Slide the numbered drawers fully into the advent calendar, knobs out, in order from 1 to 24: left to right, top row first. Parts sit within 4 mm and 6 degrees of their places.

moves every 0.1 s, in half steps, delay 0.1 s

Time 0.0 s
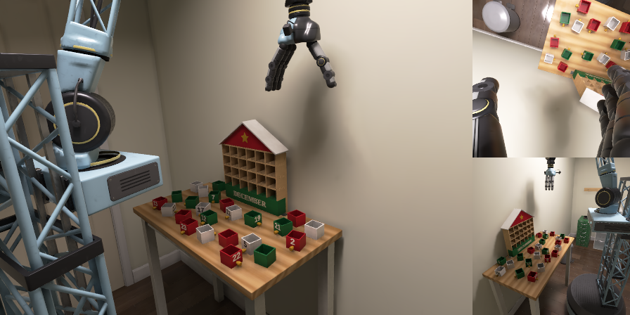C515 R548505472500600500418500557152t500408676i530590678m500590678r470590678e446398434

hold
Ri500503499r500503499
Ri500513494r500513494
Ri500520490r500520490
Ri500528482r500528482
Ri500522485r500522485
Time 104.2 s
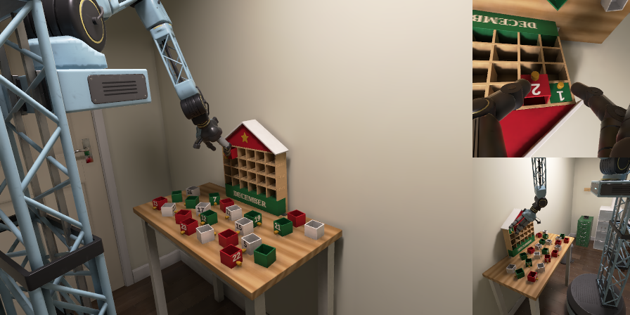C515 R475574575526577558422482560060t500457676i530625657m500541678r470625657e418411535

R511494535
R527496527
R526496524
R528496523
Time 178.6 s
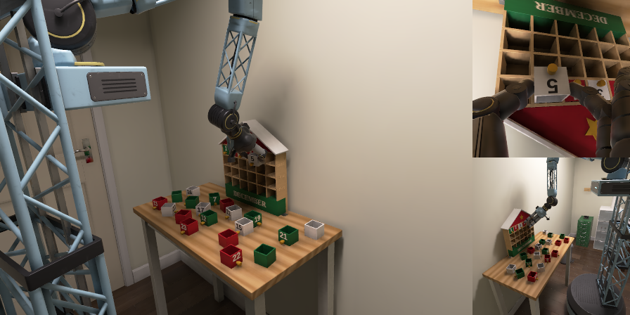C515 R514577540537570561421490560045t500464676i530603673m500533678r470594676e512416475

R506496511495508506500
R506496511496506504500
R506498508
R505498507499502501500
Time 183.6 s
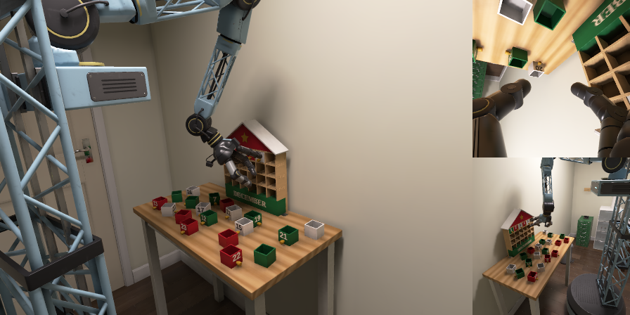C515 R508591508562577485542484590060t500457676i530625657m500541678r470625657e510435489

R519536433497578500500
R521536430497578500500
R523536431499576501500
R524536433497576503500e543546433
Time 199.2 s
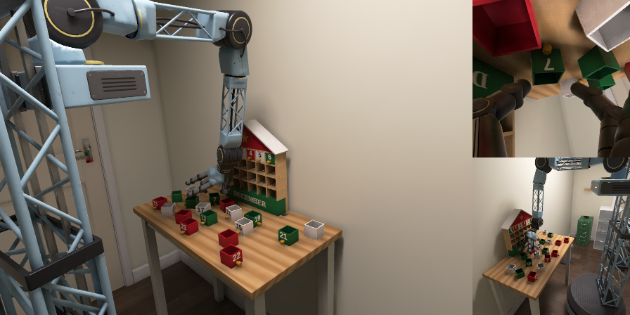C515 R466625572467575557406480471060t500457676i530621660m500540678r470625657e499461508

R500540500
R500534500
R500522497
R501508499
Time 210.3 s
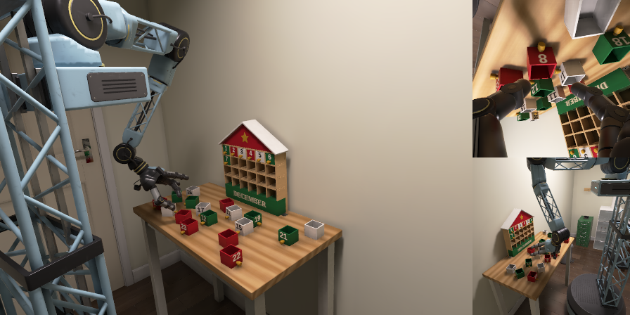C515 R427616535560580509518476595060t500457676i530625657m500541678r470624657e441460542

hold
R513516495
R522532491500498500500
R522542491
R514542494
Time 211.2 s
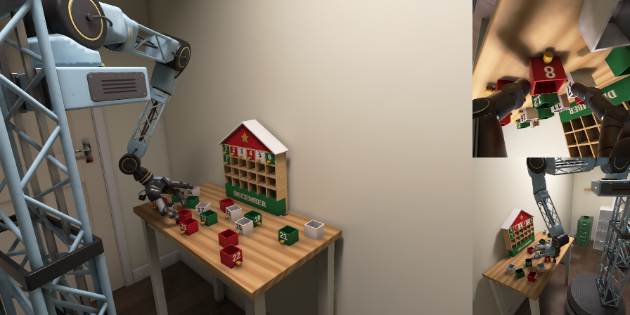C515 R432629533560579509518476595060t500457676i530625657m500541678r470624657e441472542

R500522500
hold
hold
hold
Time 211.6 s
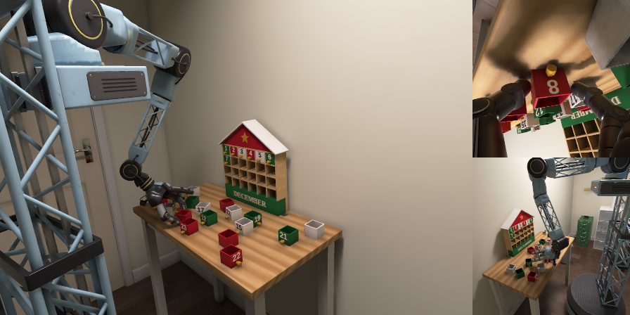C515 R431633533560579509518476595060t500457676i530625657m500541678r470624657e441475542

Rt500502500m500498500
Rt500505500m500495500
hold
Rt500505500m500495500
Rt500505500m500495500
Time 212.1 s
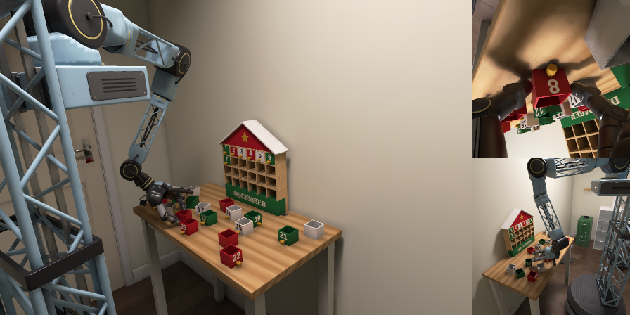C515 R432632533560579509518476595052t500461676i530625657m500536678r470624657e441475542

Rt500501500m500499500
Rt500502499i500496504m500495499r500496503
Rt500502499i500493506r500493506
Rt500504499i500493506m500494499r500492506
Ri500495504m500495499r500493505
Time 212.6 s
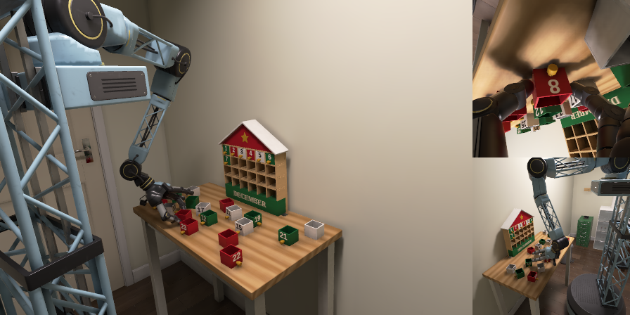C515 R432632533560579509518476595050t500462676i530619662m500535678r470619662e441475542

Ri500495504r500493505
Ri500495504
Rr500496503
R501494499t500505499i500498501m500494499r500499501
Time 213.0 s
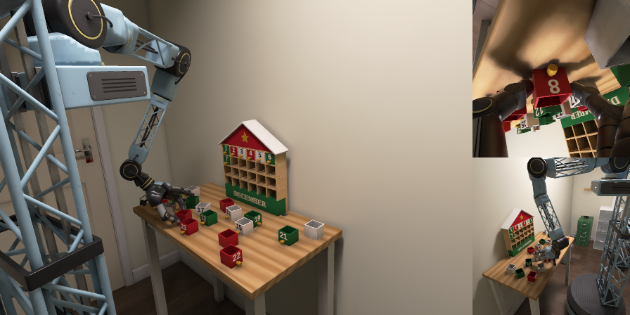C515 R432632533560579509518476595049t500462676i530614666m500535678r470612667e441475542

R501468499t500509498i500499501m500488497r500497502
R500438500t500513497i500496502m500481495r500494504
R503416503500496500500t500513497i500493505m500481495r500492505e517422499
R512408508499490499500t500513497i500494504r500492505
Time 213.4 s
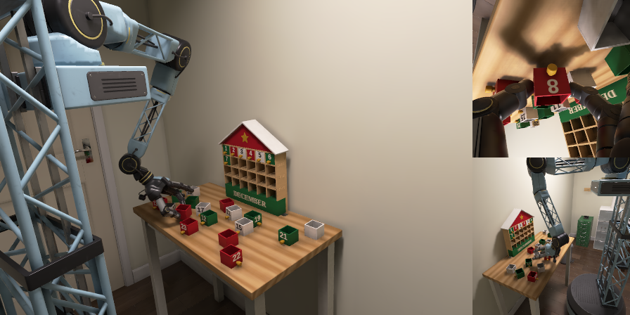C515 R432622533560580510517476596046t500464675i530610668m500533677r470607670e443465542

R539412525498472496500i500492505r500492505
R567424543497450492500i500495503r500493504
R585438552498434490500i500496502e519416485
R591446557498430490500t500513497i500497502e530428479
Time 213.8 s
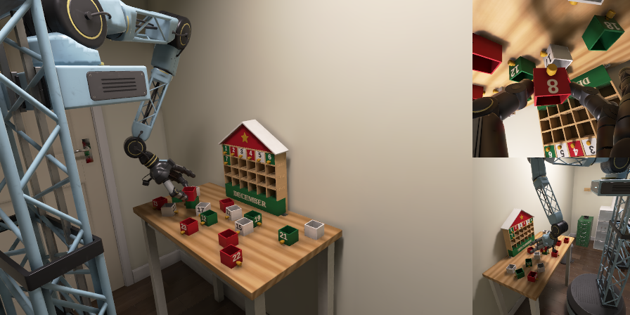C515 R443606541557577527485477596046t500464675i530603673m500533677r470599675e446446540

R593454556501430490500e539438476
R588458555501434490500i500497501r500498501e546448471
R581462551503438491500i500499500
R580462549504442493500
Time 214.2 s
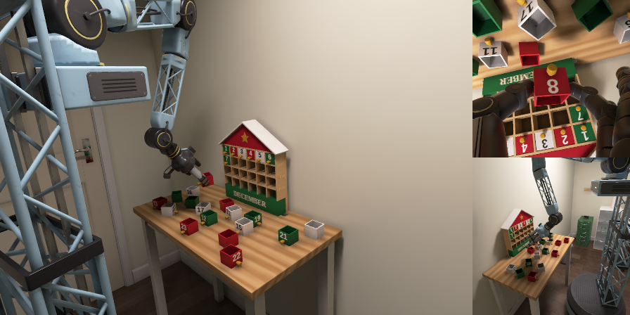C515 R460597553543574551442480579046t500464675i530600674m500533677r470597676e454433534

R580464549505442494500i500497501
R577468549505448494500
R575474548504456496500
R565484544503472497500i500496501
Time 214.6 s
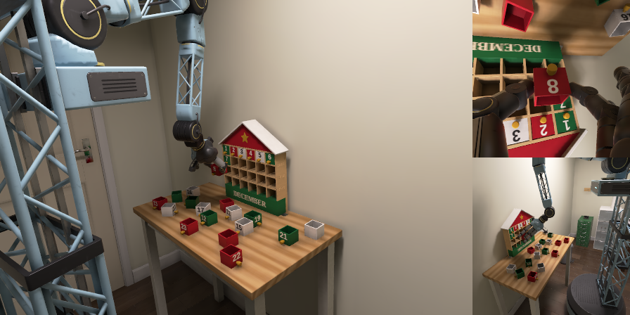C515 R475590564525571565416481552046t500464675i530597675m500533677r470596676e466426527

R551492539e536492476
R531498526e519500488
Re511500494
hold
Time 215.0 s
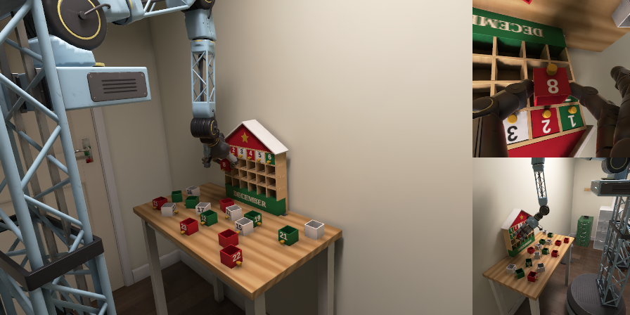C515 R483589569521571567414481547046t500464675i530594676m500533677r470596676e470424524

hold
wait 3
R499500501
hold
hold
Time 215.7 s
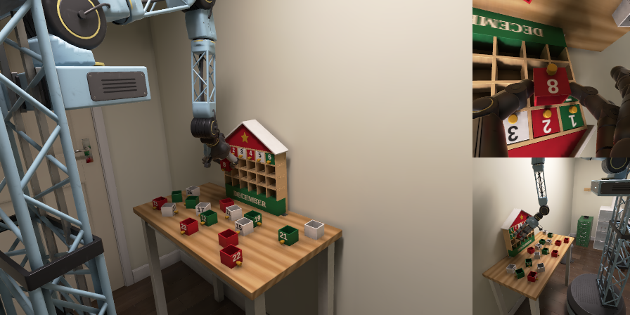C515 R482589569522571567414481547046t500464675i530594676m500533677r470596676e471425524

hold
R500500500500502497500
R500502503498508490500
R502504507497512489500
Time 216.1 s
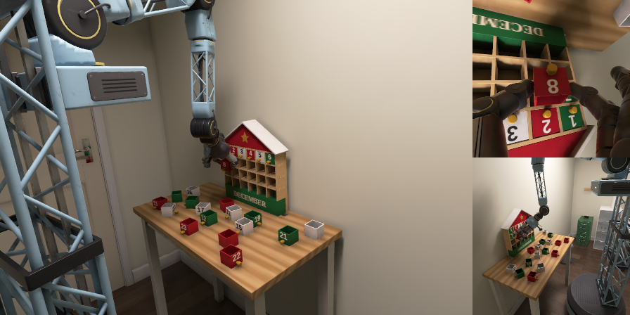C515 R483590569525571566415484549046t500464675i530594676m500533677r470596676e468425525

R506502508497508492500
R512502505
R514502502
R510502504499502501500
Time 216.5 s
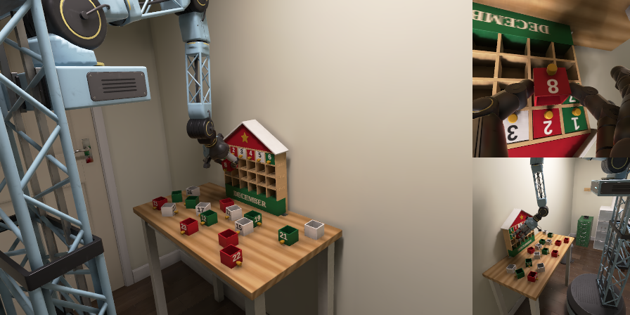C515 R485590571530570564416487552046t500464675i530594676m500533677r470596676e464426528

R506498508495506506500
R505496510490508507500
R506494511490510507500
R505494510492510509500
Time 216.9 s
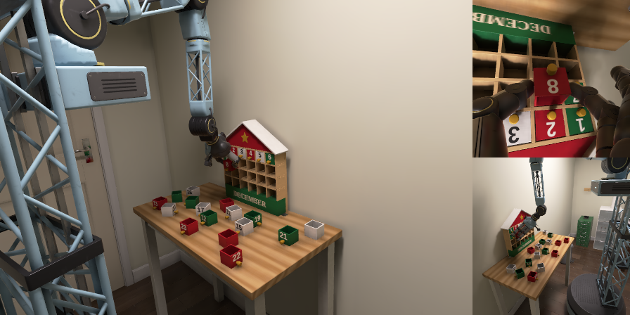C515 R486590572530575559419486557046t500464675i530594676m500533677r470596676e463423527

R506494511493508507500
R507494510495508506500
R506496508496508504500
R505496510497506503500
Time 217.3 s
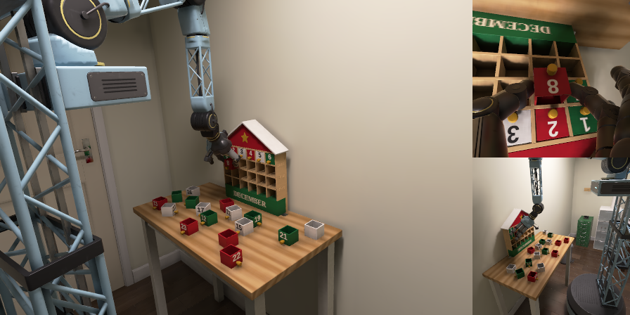C515 R487589574530578555423485563046t500464675i530594676m500533677r470596676e463420526

R506498508
hold
hold
hold
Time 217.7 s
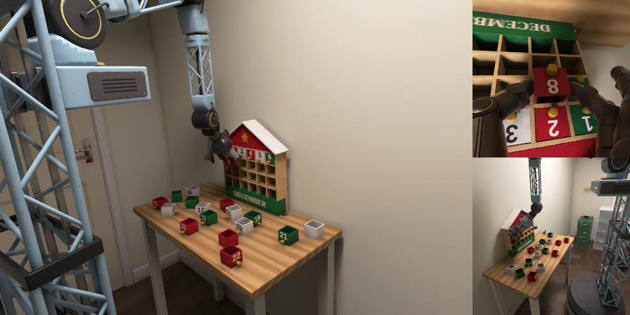C515 R488589575530579554424485564046t500464675i530594676m500533677r470596676e462419526

Rt500507499m500491498
Rt500501500m500499500
Rt500499500m500501500
hold
Rt500499500m500501500
Rt500499500i500502499m500501500r500502499
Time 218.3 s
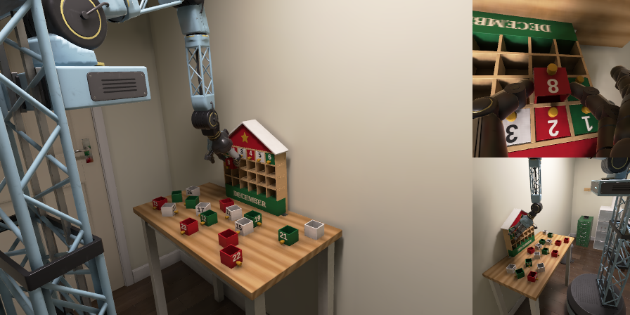C515 R488589575530579554424485564050t500462676i530594676m500535678r470596676e462419526

Rt500495500i500506498m500505500r500505497
Rt500494500i500518491m500505500r500516491
Rt500496500i500518490r500520488
R500500500i500516490r500516489
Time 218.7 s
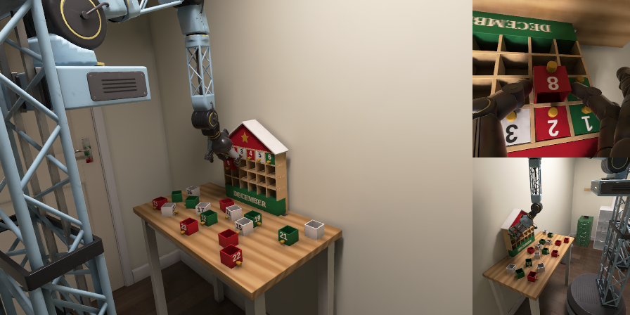C515 R488589575530579554424485564059t500458676i530608669m500540678r470610669e462419526

R491498492504502501500i500514489r500511491
R477494478511502502500i500511491r500509493
R461492472519502504500i500508494
R454490479520504502500i500504497r500505496
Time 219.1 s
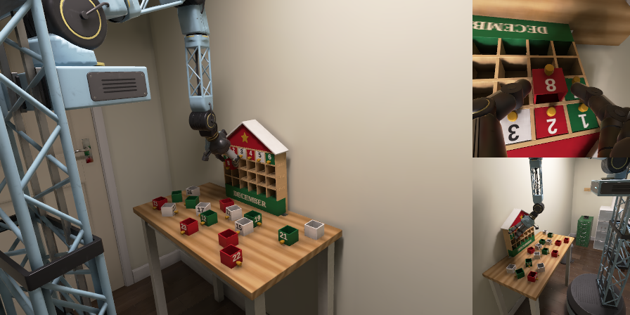C515 R483588572529575559425480563060t500457676i530623658m500540678r470623659e464420525

R452492499516502501500i500502499
R454496526e483510512
R472498539503500500500e482504511
R496496540
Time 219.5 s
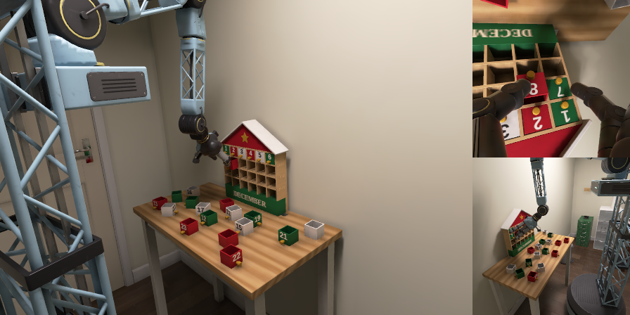C515 R475587576530571564426475563060t500457676i530624658m500540678r470625657e462422527

R515494533i500501499
R525496526
R528496523
R529496522
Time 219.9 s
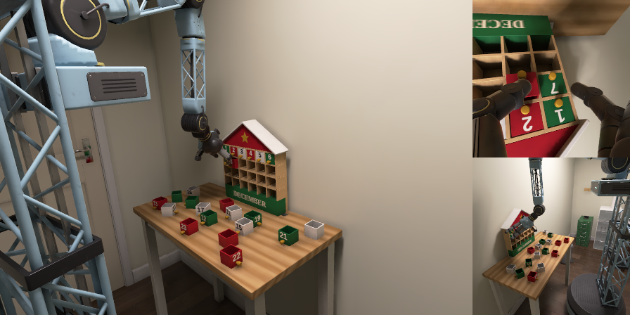C515 R479586581530571563426475563059t500458676i530623658m500540678r470625657e462421527

R522498518
hold
hold
hold
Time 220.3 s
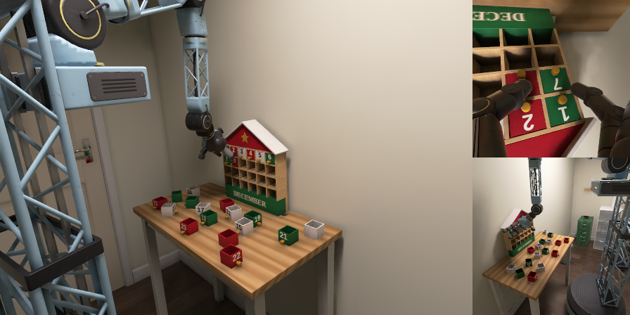C515 R481586583530571563427475563059t500458676i530623658m500540678r470625657e463421527

R480500484
R456502468500502500500
R435510470496518504500e451498523
R429516486490534507500e426500533
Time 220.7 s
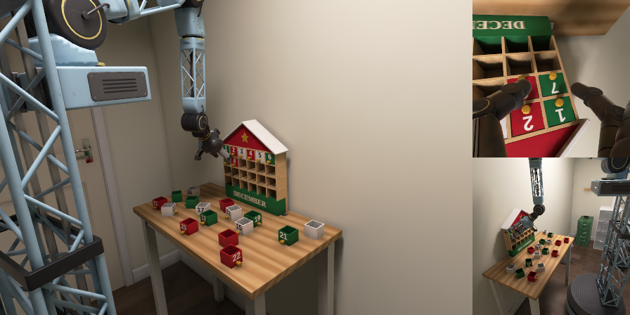C515 R475586579532572561430474567060t500457676i530623658m500540678r470625657e458421529

R429522500488544510500
R440522509488546510500
R448520515489546512500
R454520517489544512500
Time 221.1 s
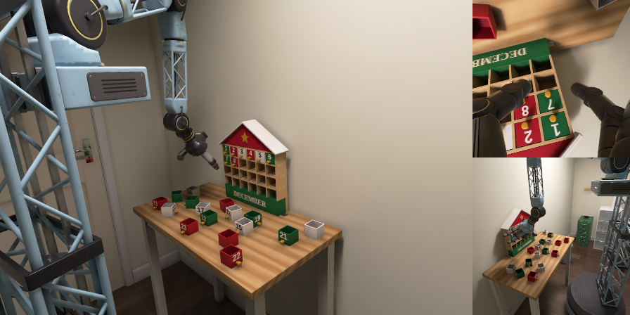C515 R463591579543579544456476586060t500457676i530623658m500540678r470625657e441421535

R455518519491542513500
R455518519492542514500e417506519
R458516519493542513500e447510513
R457518520495542514500e493518507
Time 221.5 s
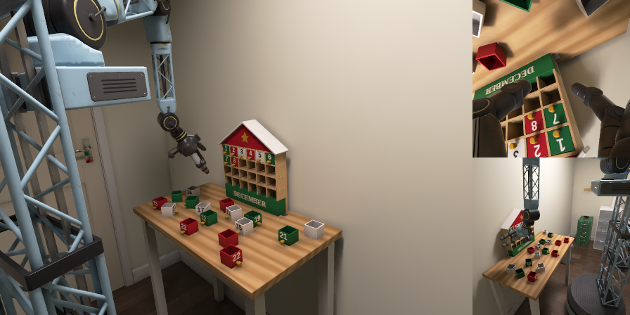C515 R454595583546585526486478596060t500457676i530623658m500540678r470625657e427423539

R457522520498546517500e543528501
R457524520498550520500e571538497
R450526522499558521500e566548499
R442528525502566524500
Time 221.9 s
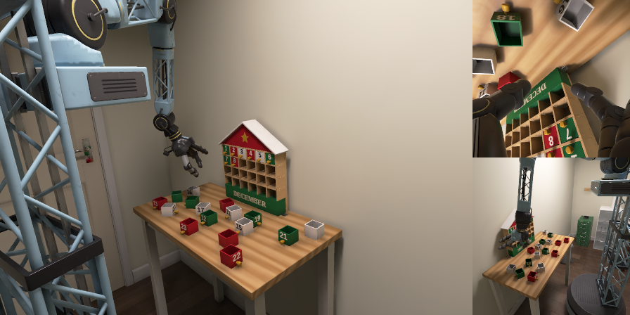C515 R444600586541591509524480595060t500457676i530623658m500540678r470625657e437431539

R436532528507570525500
R436532528509570525500
R437534524512570525500
R437534524515570522500
